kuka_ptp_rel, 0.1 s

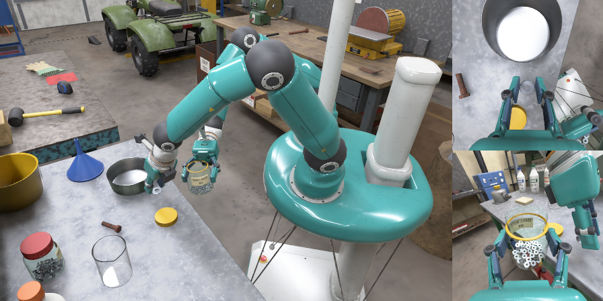R joints -29 59 109 108 57 20, 389 259 82, -8 98 -16, 99 6 -11, 70. L joints 15 21 113 1 24 127, 514 283 51, 36 -23 -90, -54 -84 0, 30. Torso joints 540. Camera 159 933 657, 18 -81 -56, -98 -22 0

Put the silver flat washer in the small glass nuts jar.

R: PTP_REL {A1 0.56, A2 1.30, A3 -1.56, A4 0.08, A5 3.05, A6 5.90}
R: GRIP(60.0)
L: PTP_REL {A1 -1.54, A2 -3.23, A3 -0.44, A4 -1.68, A5 2.01, A6 4.92}
L: GRIP(26.9)
